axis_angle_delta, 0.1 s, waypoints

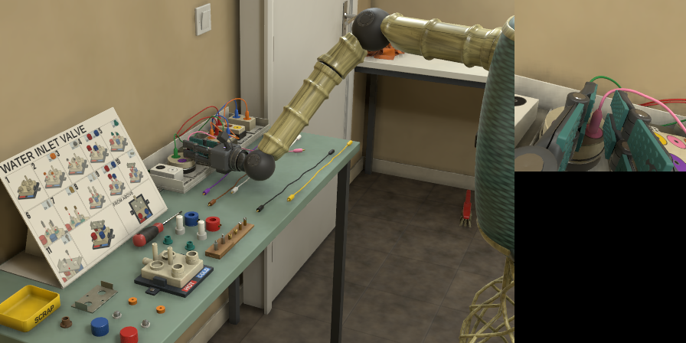R 1017 -158 75, 99 -12 1, -12 -99 0, 20. Base. Camera -23 1583 906, 39 -82 -41, -90 -43 0

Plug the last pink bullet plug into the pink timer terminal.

position: 0.0 0.0 -0.1; rotation: 0.15 0.99 -0.03 0.4
base: 0.0 0.0 0.0
